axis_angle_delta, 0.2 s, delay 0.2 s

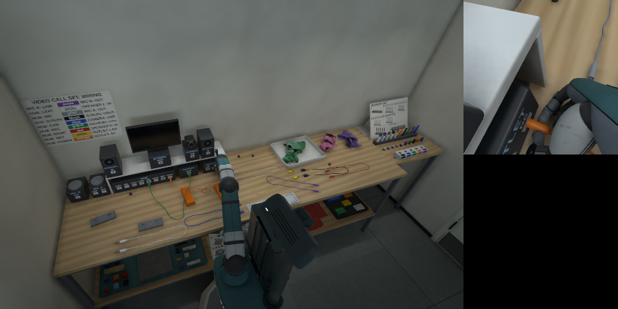R -60 -722 33, 50 -53 -69, -82 -3 -57, 5, tips 16 32 107, 18 59 108, 7 45 62. Base. Camera 294 497 1282, -27 -70 -66, -94 34 3

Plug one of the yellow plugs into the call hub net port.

position: 0.0 2.2 1.7; rotation: 0.05 0.01 -1.00 0.5; gripper: 1.6; thumb: 0.1 -0.6 -0.1; index: -0.1 0.9 0.0; middle: 0.0 -0.1 1.0
base: 0.0 0.0 0.0
